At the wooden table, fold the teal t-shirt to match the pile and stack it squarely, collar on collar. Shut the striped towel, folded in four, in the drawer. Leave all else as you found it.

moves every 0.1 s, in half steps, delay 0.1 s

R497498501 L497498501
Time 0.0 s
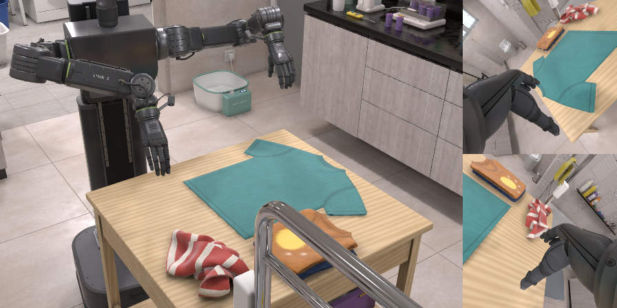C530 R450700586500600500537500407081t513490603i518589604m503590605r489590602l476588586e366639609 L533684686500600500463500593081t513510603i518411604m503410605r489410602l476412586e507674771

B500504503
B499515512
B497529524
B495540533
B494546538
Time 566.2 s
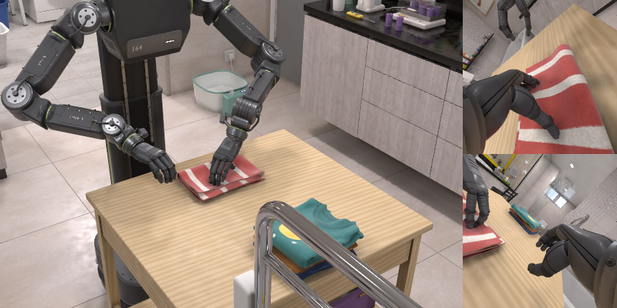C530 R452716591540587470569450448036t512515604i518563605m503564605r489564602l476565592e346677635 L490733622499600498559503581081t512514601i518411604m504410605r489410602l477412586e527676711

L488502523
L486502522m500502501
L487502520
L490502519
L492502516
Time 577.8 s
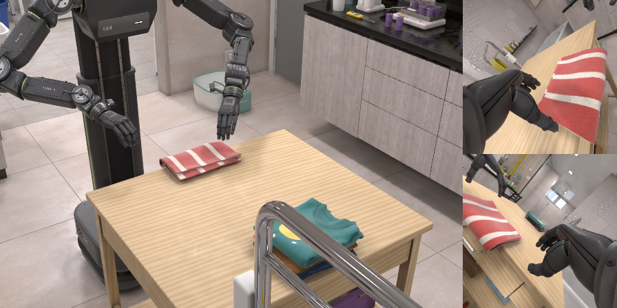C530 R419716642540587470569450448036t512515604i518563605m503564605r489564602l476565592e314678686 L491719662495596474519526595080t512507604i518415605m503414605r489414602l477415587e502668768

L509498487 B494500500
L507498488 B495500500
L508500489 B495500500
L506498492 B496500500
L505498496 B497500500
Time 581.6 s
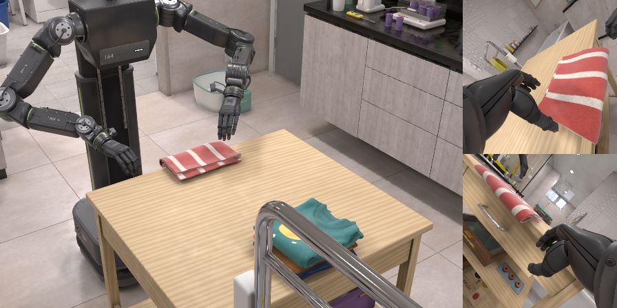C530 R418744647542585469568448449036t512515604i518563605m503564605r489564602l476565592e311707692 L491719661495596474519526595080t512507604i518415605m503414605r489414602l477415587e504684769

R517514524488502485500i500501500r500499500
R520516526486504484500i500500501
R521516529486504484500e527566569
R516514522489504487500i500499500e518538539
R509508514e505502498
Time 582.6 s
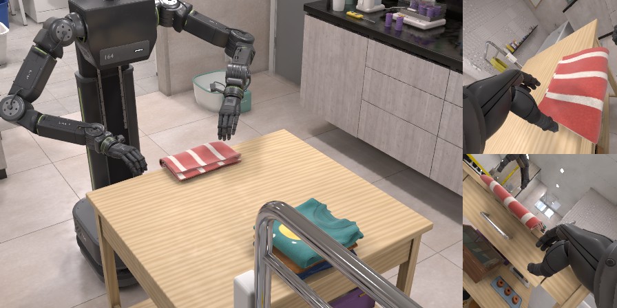C530 R423748652552575459559434454036t513515604i518563605m503564605r490563602l476565592e315715698 L491719661495596474519526595080t512507604i518415605m503414605r489414602l477415587e504684769

R502500505497500496500t500502500i500499500m500499500e509456448
R510508515493502492500t500507500i500497500m500498500e517490480
R523514526488502485500t500501500i500500501m500499500
R534518534485502481500i500501500
R540520537483504477500
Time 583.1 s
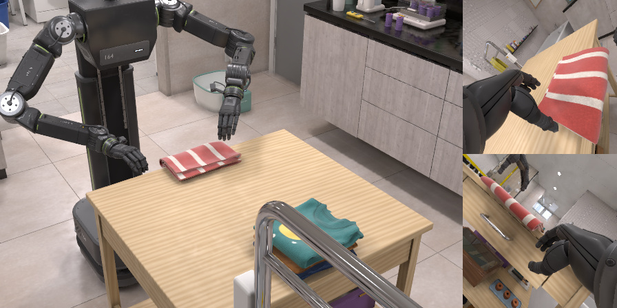C530 R425749654554571456556430455030t513519604i518561605m503562605r490563602l476565592e316709690 L491719661495596474519526595080t512507604i518415605m503414605r489414602l477415587e504684769

R543520538481504476500
R549520539481504476500
R555520542481504476500
R561520543480504478500
R566520546478506477500
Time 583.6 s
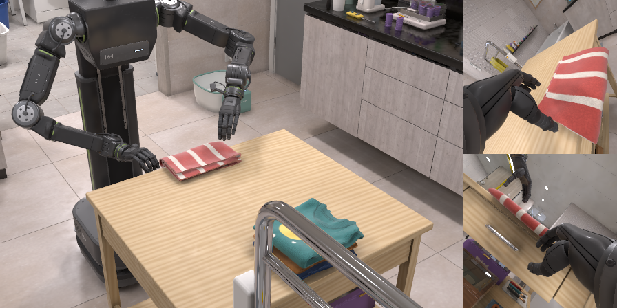C530 R434752660563556446543417464034t513516604i518563605m503562605r490563602l476565592e326721698 L491719661495596474519526595080t512507604i518415605m503414605r489414602l477415587e504684769

R569518545480506478500
R568516543482504479500
R564514538483504480500
R557512530484504483500
R550510522487504486500
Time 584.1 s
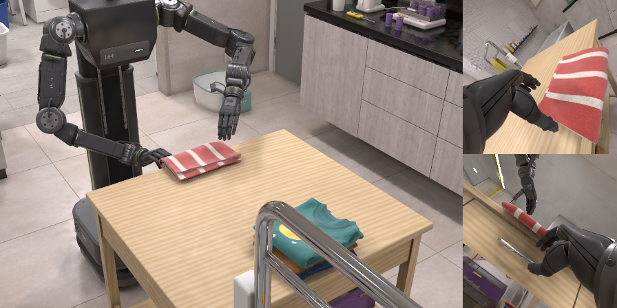C530 R447756668568538437528408474034t513516604i518563605m503562605r490563602l476565592e343729705 L491719661495596474519526595080t512507604i518415605m503414605r489414602l477415587e504684769

R545508510489502490500
R540508501493502492500
R538506488494502495500e564494498
R536506483496502495500e560490493
R531502480e554488492
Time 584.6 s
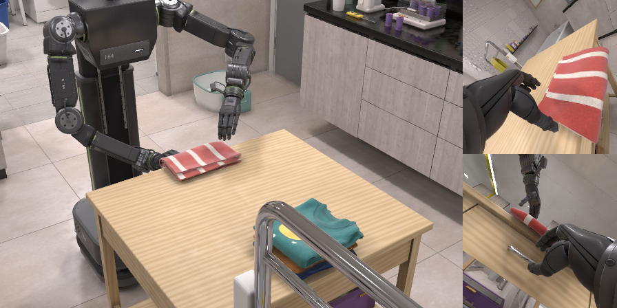C530 R457758670569528434520404481034t513516604i518563605m503562605r490563602l476565592e357730707 L492719662495596474519526595080t512507604i518415605m503414605r489414602l477415587e504684769

R523502483498502499500
hold
R505498496
hold
hold
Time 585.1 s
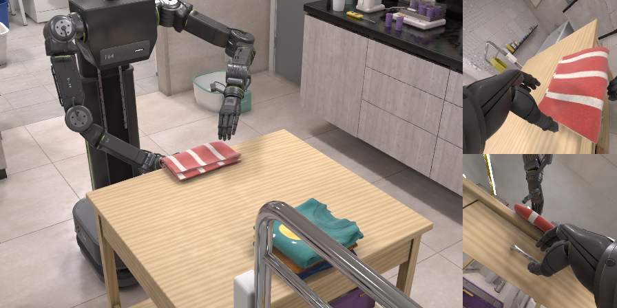C530 R461758667569526432519403482034t513516604i518563605m503562605r490563602l476565592e364728707 L492719662495596474519526595080t512507604i518415605m503414605r489414602l477415587e504684769

hold
hold
hold
R497500501
R496500500
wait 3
R501498498
R505500494
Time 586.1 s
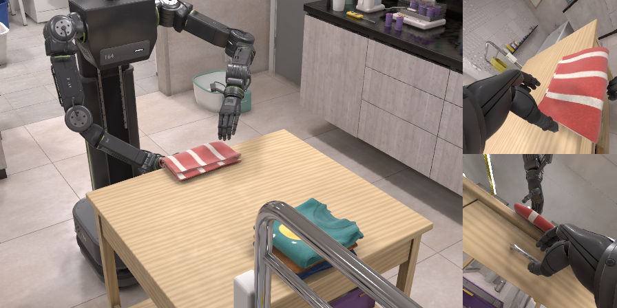C530 R461758667569526432519403482034t513516604i518563605m503562605r490563602l476565592e364728707 L492719662495596474519526595080t512507604i518415605m503414605r489414602l477415587e504684769

R510500489
R512500486
R515500485
R516500483
R516500482
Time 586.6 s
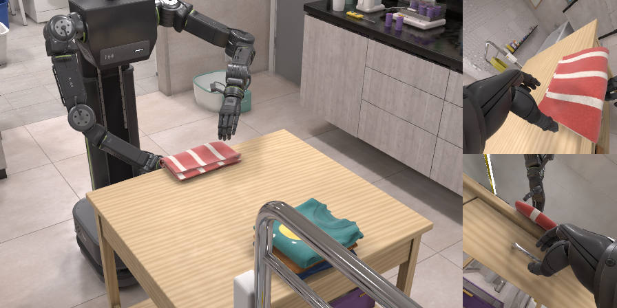C530 R463759664569526433519403482034t513516604i518563605m503562605r490563602l476565592e367727706 L492719661495596474519526595080t512507604i518415605m503414605r489414602l477415587e504684769

R516500482
R516500482
R516498483
R512500486
R508500489
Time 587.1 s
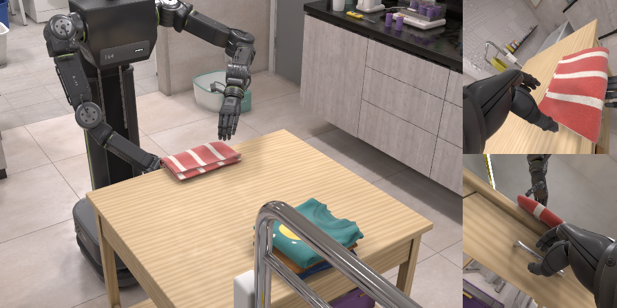C530 R467759661569526433519403482034t513516604i518563605m503562605r490563602l476565592e374725707 L492719661495596474519526595080t512507604i518415605m503414605r489414602l477415587e504684769

hold
R502498496
hold
Rt500502500i500498500m500497500r500497500l500498500
R497498501t500504500m500499500r500496500l500496500
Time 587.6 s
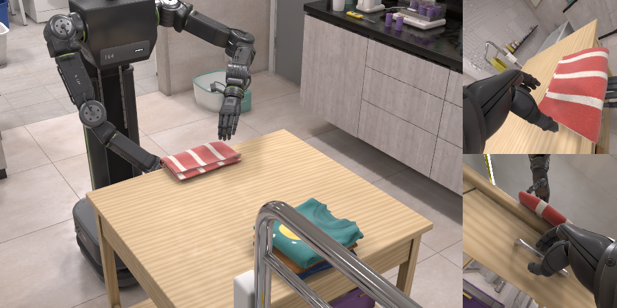C530 R468759659569526432519403482034t513516604i518563605m503562605r490563602l476565592e377724707 L492719662495596474519526595080t512507604i518415605m503414605r489414602l477415587e504684769

Rt501518496i500491499m500495499
Rt500502500i500497500m500498500
Rt501511497i500493499m500495499
Rt499493502i500502501m500500501
Rt499497502i500499501m500498501r500497500l501497500
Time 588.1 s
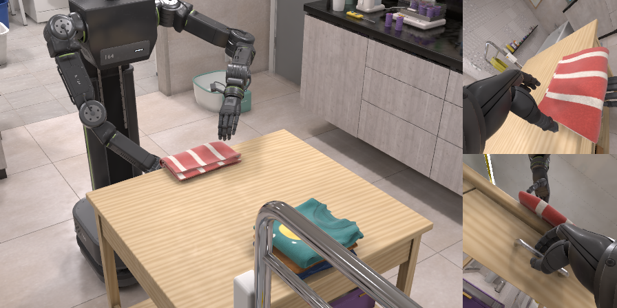C530 R468759659569526432519403482019t513526603i518557605m503558605r490559602l476561592e377724707 L492719662495596474519526595080t512507604i518415605m503414605r489414602l477415587e504684769

Rt499497501i499500500m500500501r500496500l501496500
Rt501512497i499492498m500496499
Rt500503499i500497499m500498499r500498500
Rt501509498i500495499m500496499r500495500l500495500
Rt499494502i501499501m500496500
